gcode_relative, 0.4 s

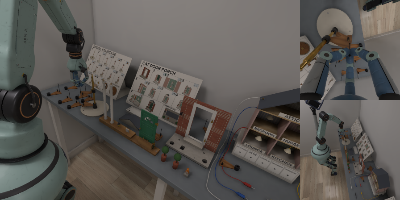R 322 188 980, -1 0 -100, -68 73 0, 0, tips 0 -9 145, 7 3 146, -7 4 146. Base. Camera -152 -559 1418, 73 44 -52, 57 -82 10

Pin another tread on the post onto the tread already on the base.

G91 G1 X-0.5 Y0.6 Z-49.2 A0.0 B0.0 C0.0 S0.3
